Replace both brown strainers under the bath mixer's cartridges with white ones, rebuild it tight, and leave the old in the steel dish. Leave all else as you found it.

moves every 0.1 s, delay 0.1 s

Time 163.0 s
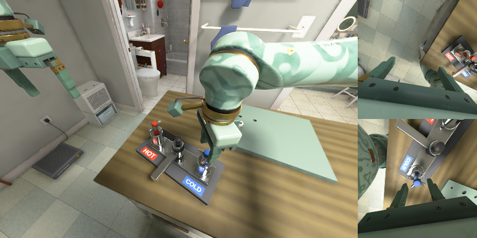C544 R519573296500600500484499599050e592517289 L416546322500600501600500491110e375514266

R468494523500500499500
R459497529
R455499532
R454501533
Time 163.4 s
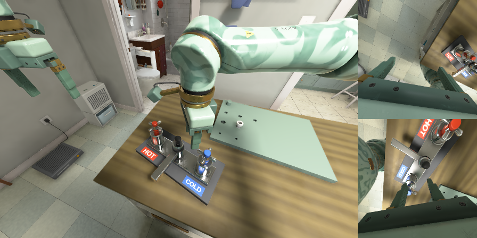C544 R507571304501600499485501599050e578515293 L416546322500600501600500491110e375514266

R453503533
R456503531
R461503528
R472503520
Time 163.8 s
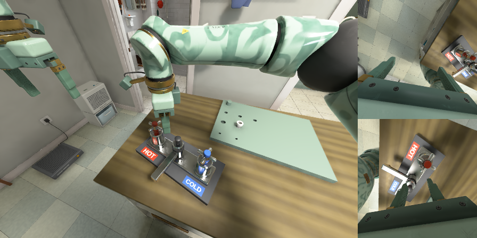C544 R488572318501600499484502599050e556516295 L416546322500600501600500491110e375514266

R482503513
R492502506
R497501502
hold
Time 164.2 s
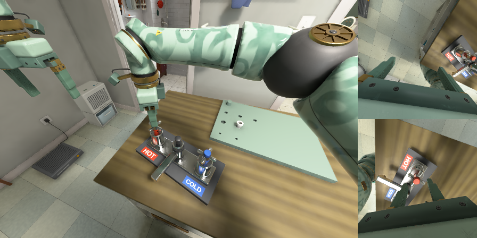C544 R479573324501600499485501599050e545518294 L416546322500600501600500491110e375514266

hold
R500503498500499501500
R500509496501499501500
R501521497
